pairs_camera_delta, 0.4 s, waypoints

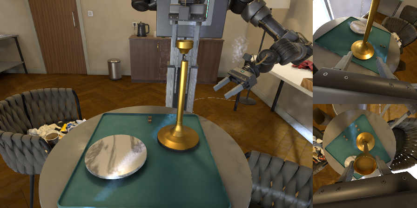R 96 -201 629, -2 88 47, 92 19 -34, 60. L 265 -51 755, -82 58 4, -27 -44 86, 70. Base. Camera 1250, 2 -89 -46

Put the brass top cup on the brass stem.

R: position x=+4 y=+1 z=-2 rotation rx=-0.2 ry=-0.5 rz=-0.4 grip=-8 | L: position x=-1 y=+0 z=+0 rotation rx=-0.2 ry=-0.8 rz=-0.3 | base forward=+0 left=+0 turn_left=+0.0
